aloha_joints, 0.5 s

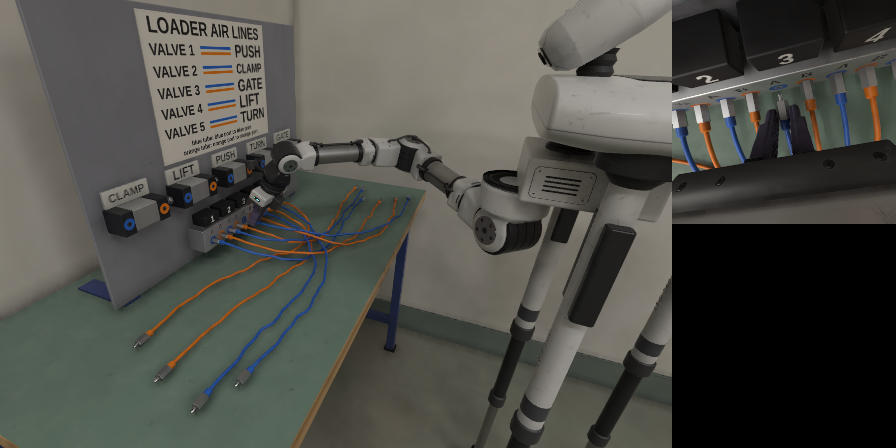R joints 46 101 -87 97 78 -73 52, 873 27 71, 49 1 -87, 3 -100 0, 14. Torso joints 559. Base. Camera 304 758 503, 36 -82 -44, -91 -41 2
[0.811, 1.755, -1.514, 1.690, 1.358, -1.276, 0.915, 0.13, 0.559, 0.000, 0.000, 0.000]

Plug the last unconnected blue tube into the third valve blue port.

[0.779, 1.743, -1.520, 1.628, 1.354, -1.272, 0.882, 0.00, 0.559, 0.000, 0.000, 0.000]
